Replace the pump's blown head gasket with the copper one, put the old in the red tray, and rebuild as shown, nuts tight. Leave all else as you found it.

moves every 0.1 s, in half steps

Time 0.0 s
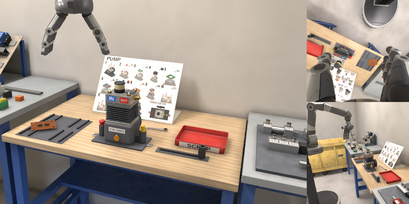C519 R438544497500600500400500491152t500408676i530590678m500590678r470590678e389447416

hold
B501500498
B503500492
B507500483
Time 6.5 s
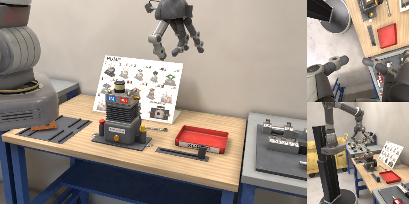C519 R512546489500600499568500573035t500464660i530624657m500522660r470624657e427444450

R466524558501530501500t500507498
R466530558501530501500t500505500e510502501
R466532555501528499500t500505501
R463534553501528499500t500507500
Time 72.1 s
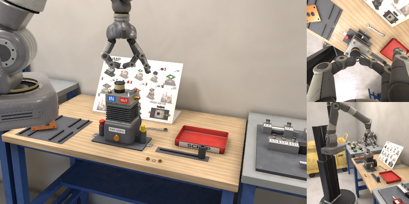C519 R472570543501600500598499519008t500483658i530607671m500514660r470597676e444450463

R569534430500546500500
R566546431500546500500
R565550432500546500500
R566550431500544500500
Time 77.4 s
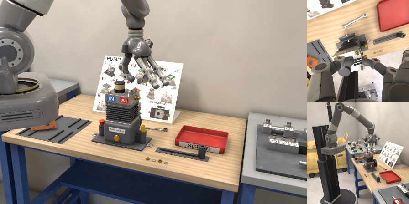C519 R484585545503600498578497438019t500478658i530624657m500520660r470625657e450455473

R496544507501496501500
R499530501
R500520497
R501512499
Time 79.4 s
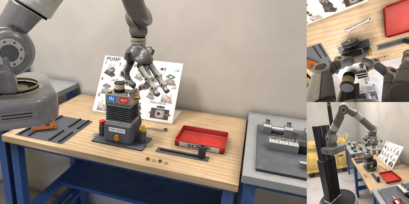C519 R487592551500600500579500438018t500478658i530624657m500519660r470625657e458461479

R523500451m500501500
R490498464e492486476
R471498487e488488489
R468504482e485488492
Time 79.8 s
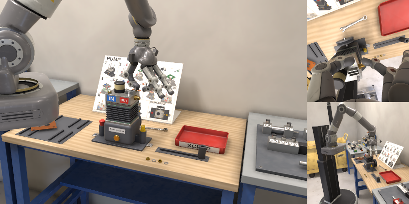C519 R489591545501600501579500438017t500480657i530624657m500520660r470625657e457459475

R466502469
R459504479t500498501
R463504502t500501499
R489500533t500501499
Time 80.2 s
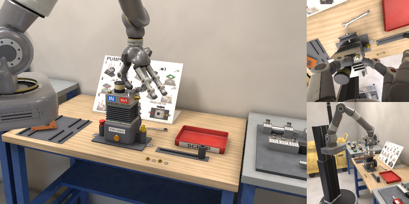C519 R482591544500600500578500438020t500477658i530624657m500520660r470625657e454458475

R502504537
R496500529500500500500
R490500523m500496499
R518500519m500494499
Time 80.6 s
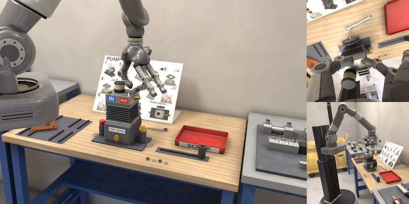C519 R482592550500600500578500438024t500477658i530624657m500525661r470625657e455460479

R548502506m500493498
R548502474m500498499
R523500451
R490498464m500501500e493486475
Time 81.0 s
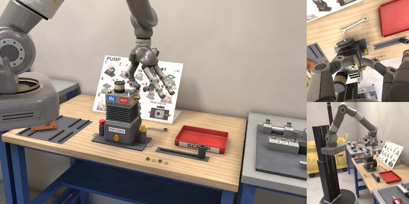C519 R490592546500600500579500438018t500477658i530624657m500519660r470625657e458460476

R471498487
R471504481
R469504469t500499501
R458504481
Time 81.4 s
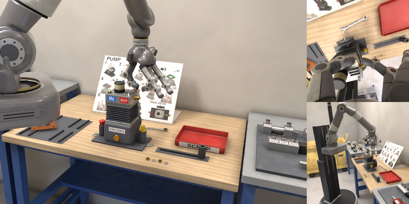C519 R488591545502600501578500438017t500479657i530624657m500520660r470625657e456458474

R449504499t500498501
R457502509t500496502
R485498519
R494502527
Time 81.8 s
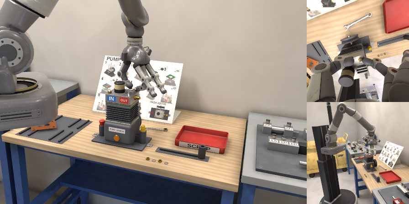C519 R482591547500600500578500438023t500478658i530625657m500524661r470625657e455459477

R491504527
R515500519m500494499
R547502505m500494498
R550502475m500498499
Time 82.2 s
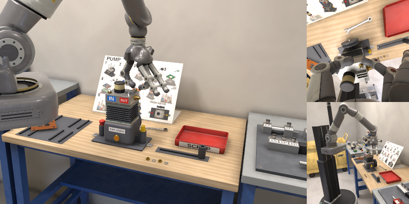C519 R487592551500600500579500438019t500477658i530625657m500519660r470625657e458461479

R523500454t500501500
R490496464m500501501e493488475
R471498487
R471506481
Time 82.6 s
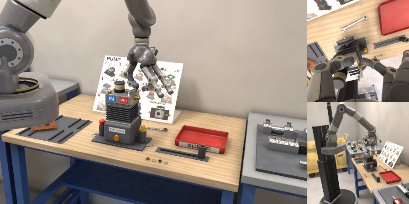C519 R488591546501600501578500438017t500479657i530625657m500519660r470625657e457459475

R469506469t500499500
R458504481t500498501
R450506498
R457504509t500496502
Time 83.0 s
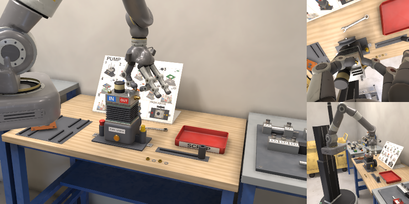C519 R484592546499600500578500437017t500479657i530625657m500520660r470625657e455458476

R490498523t500498501
R496502529t500499500m500497498
R491502527m500494497
R515500519m500493497
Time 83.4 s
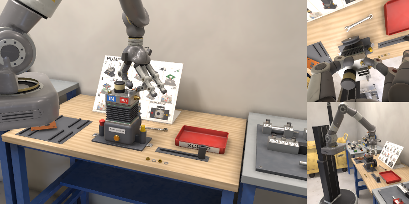C519 R482592550500600500578500438025t500478658i530625657m500525662r470625657e456460479

R547500508m500492497
R549500477m500496499
R523500454m500500501
R491498465m500502501
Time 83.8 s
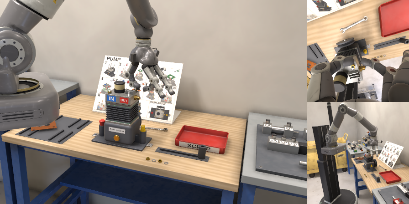C519 R490592546500600500579500438018t500477658i530625657m500518659r470625657e458460476

R471500487
R468504482e488490489
R466504469
R465504479496500502500
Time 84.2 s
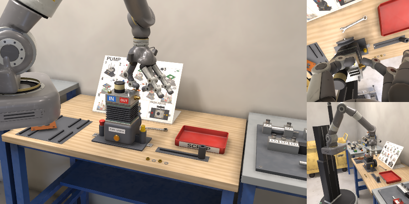C519 R489591545502600501578500438017t500480657i530625657m500520660r470625657e456458474

R463504493493500499500
R464504495t500496502
R470502489t500494503
Rt500497501
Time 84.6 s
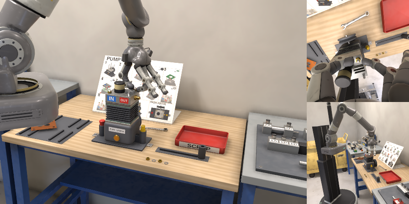C519 R483592545502600498578497437019t500478658i530625657m500520660r470625657e454458476

Rt500499500
Rt500501500
Rt500501500
R500498500
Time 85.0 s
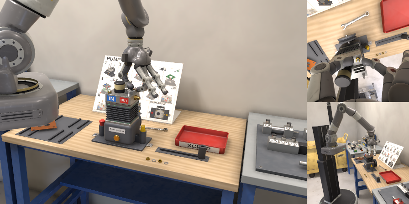C519 R483592545502600498578497438020t500477658i530625657m500520660r470625657e454458476

hold
R500500503
hold
hold
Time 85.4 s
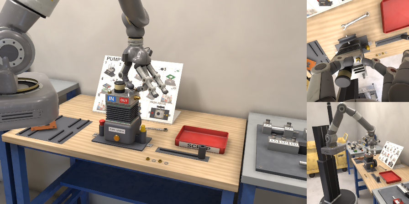C519 R484592545502600498578497438019t500477658i530625657m500520660r470625657e454458477

hold
R492500500
R485500502
R494498513
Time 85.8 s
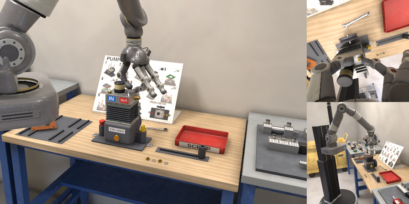C519 R482592546502600498578497438021t500478658i530625657m500522661r470625657e454458477

R505498524
R498500528m500497499
R490502526
R512502514m500495499
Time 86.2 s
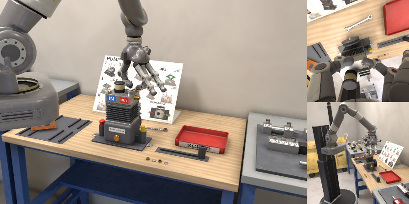C519 R482591551502600498578497438021t500477658i530625657m500522661r470625657e455459480

R542502495m500495499
R551500471m500498499
R535500453m500501500
R500498470
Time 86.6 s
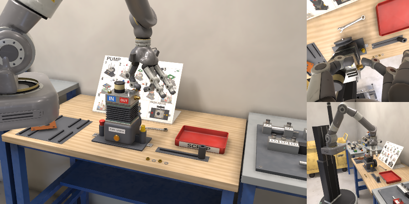C519 R491591545502600499578498438019t500478658i530625657m500519660r470625657e457460477

R470498494
R461504486e487490491
R465506470
R458506481t500497502
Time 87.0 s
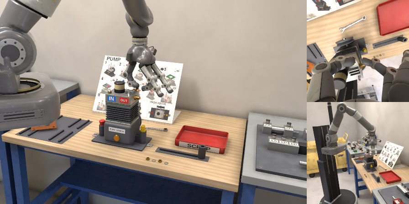C519 R488591546504600500578497437016t500481656i530625657m500520660r470625657e455458475

R449506497t500496502
R457504509t500494503
R474502514t500492503
R494500527t500498501
